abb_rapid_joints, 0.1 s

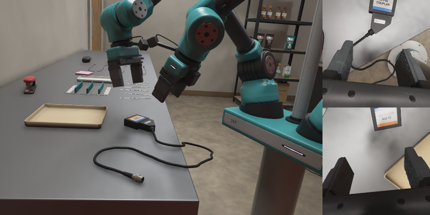R joints -12 40 88 -5 60 -101, 649 -146 982, -13 24 -96, 89 46 0, 81. L joints -23 35 108 -3 25 -39, 602 19 984, 21 -40 -89, -89 -46 0, 68. Camera 953 607 1151, -47 -83 -29, -88 47 7
T_ROB_R: MoveAbsJ [-12.2,40.2,88.0,-4.7,60.3,-100.9], vmax, fine, tool0;
T_ROB_R: g_MoveTo 81.2;
T_ROB_L: MoveAbsJ [-23.4,34.6,107.9,-2.9,24.7,-38.8], vmax, fine, tool0;
T_ROB_L: g_MoveTo 67.7;

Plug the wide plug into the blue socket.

Stop;
